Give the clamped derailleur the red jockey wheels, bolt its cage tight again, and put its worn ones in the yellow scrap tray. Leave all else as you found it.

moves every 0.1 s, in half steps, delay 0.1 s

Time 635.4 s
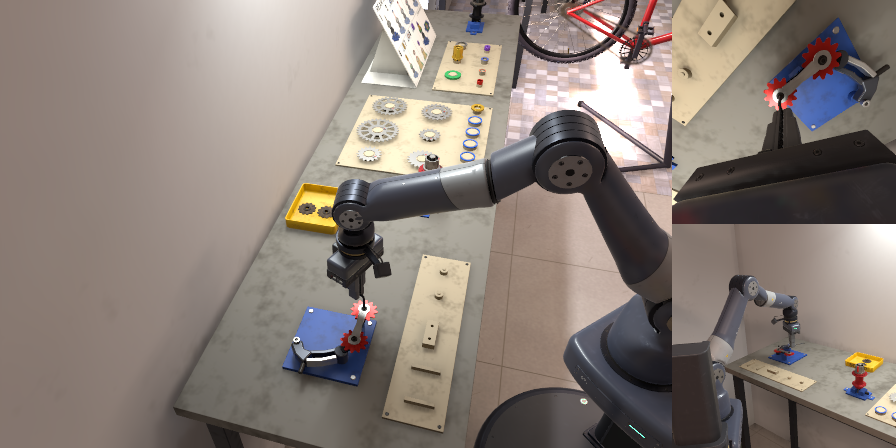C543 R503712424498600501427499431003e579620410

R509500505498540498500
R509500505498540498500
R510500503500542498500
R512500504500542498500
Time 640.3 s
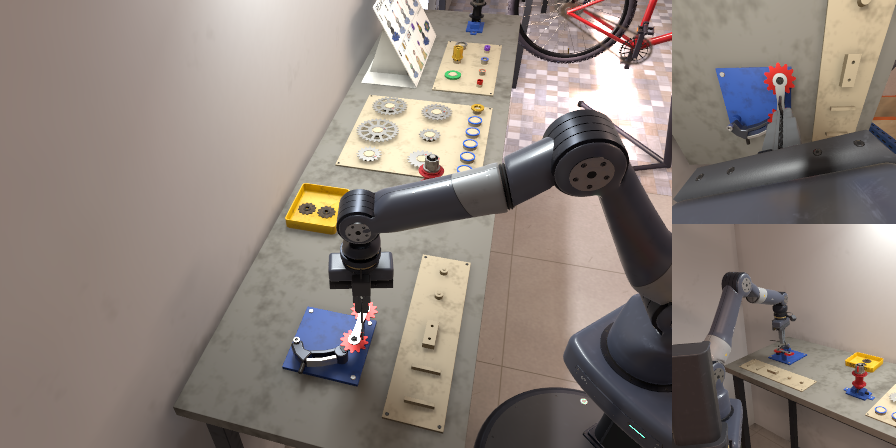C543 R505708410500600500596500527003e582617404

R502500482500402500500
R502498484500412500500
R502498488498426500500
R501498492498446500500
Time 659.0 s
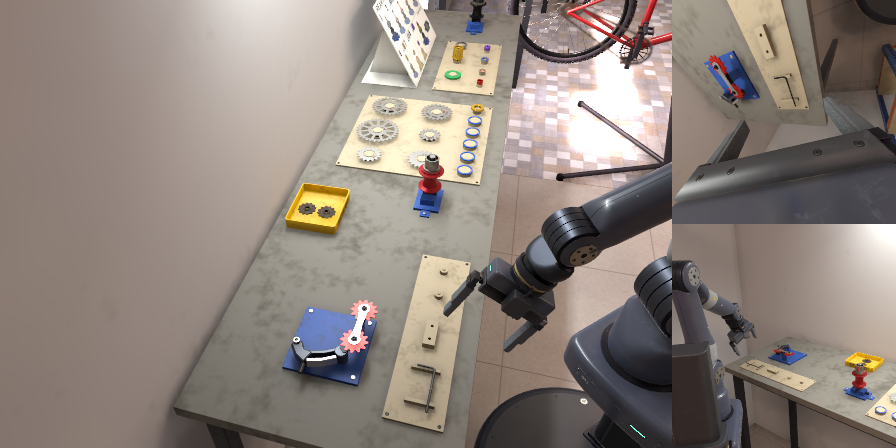C543 R552696389450587495583546470110e650598400

hold
hold
hold
hold
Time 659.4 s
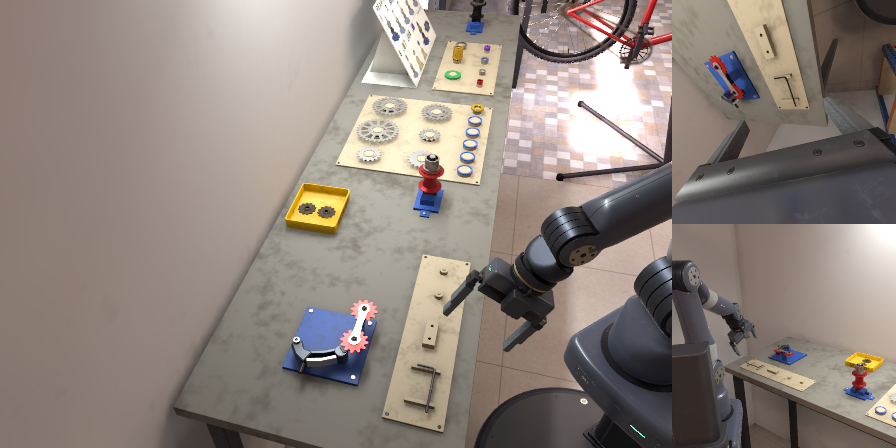C543 R552696389450587495583546470110e650598400

hold
hold
hold
hold
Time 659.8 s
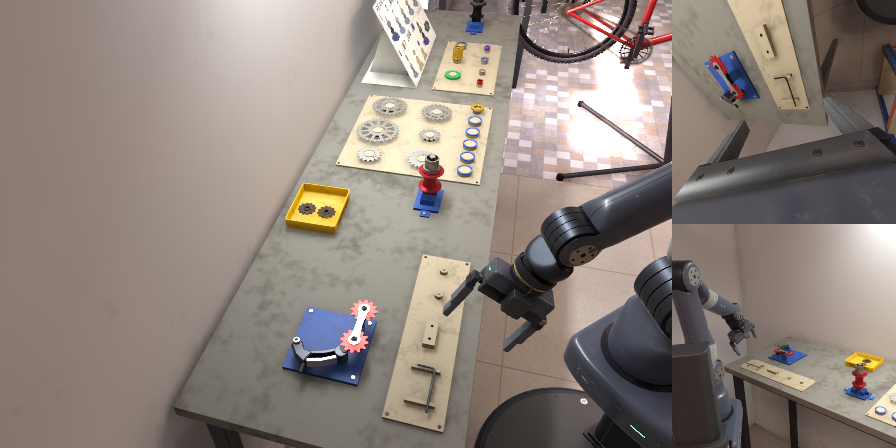C543 R552696389450587495583546470110e650598400

done
